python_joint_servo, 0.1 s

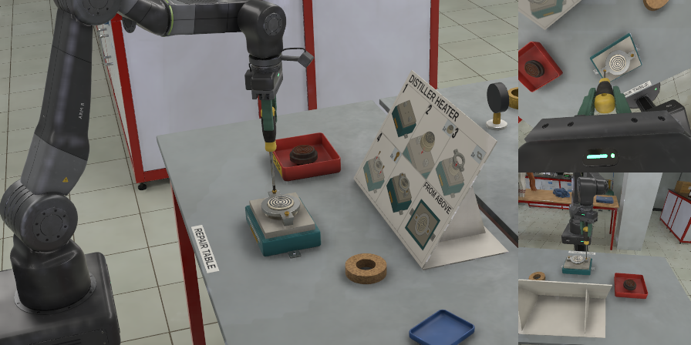R joints -21 30 71 0 78 -133, 566 128 253, 0 0 -100, -44 -90 0, 31. Torso joints 421. Base. Camera 162 -1527 1007, 19 87 -46, 96 -25 -7
arm.servo_j([-0.372, 0.531, 1.242, 0.002, 1.368, -2.318])
arm.gripper.move(0.031)
torso.move(0.421)
base.move(0.000, 0.000, 0.000)

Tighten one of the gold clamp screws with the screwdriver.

arm.servo_j([-0.366, 0.533, 1.251, 0.012, 1.363, -1.802])
arm.gripper.move(0.000)
